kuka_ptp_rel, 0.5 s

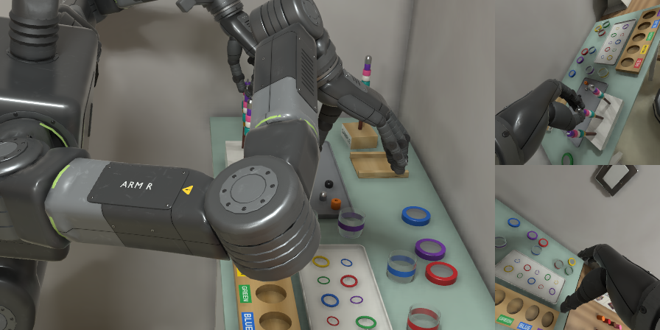R joints 110 35 -72 114 -107 101 -106, 470 -98 1055, 0 0 -100, 100 0 0, 96, tips 15 -12 123, 21 106 124, 4 106 125, -13 107 122, -28 104 102. L joints 144 98 -116 127 99 -73 -2, 365 349 962, -1 1 -100, -83 56 1, 6, tips 15 -36 124, 24 -56 126, 6 -58 125, -10 -43 56, -22 -42 51. Torso joints 207. Base. Camera 235 -1071 1584, 8 87 -48, 100 -7 4

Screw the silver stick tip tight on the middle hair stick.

R: PTP_REL {A1 0.01, A2 0.02, A3 0.02, A4 0.05, A5 0.02, A6 0.02, A7 0.03}
L: PTP_REL {A1 -6.21, A2 -10.46, A3 -0.87, A4 -15.24, A5 23.94, A6 -7.60, A7 -46.85}
L: GRIP(0.0)
L: SET_thumb({thumb_x 0.0, thumb_y 4.1, thumb_z 2.2})
L: SET_index({index_x 0.5, index_y -2.6, index_z 1.3})
L: SET_middle({middle_x 0.3, middle_y -1.3, middle_z 0.6})
